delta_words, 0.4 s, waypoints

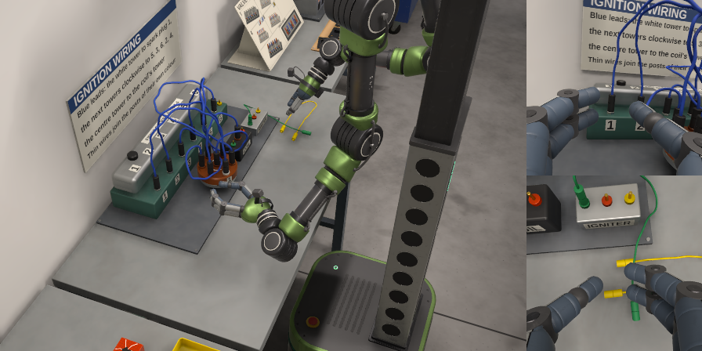R 90 1309 1727, -45 88 18, 36 -1 93, 20, tips 0 -19 146, 12 18 147, -12 18 147. L -123 1258 1288, -87 -16 47, 47 0 88, 28, tips 0 23 146, 12 -22 147, -12 -22 147. Base. Camera 1420, 0 68 73, 100 0 0

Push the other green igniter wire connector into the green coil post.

R right 51 down 32 away 14 tipnear 10 cw 6 tipright 27 close 1t500500500i500500500m500500500 L right 0 close 1t500500500i500501500 B500500500
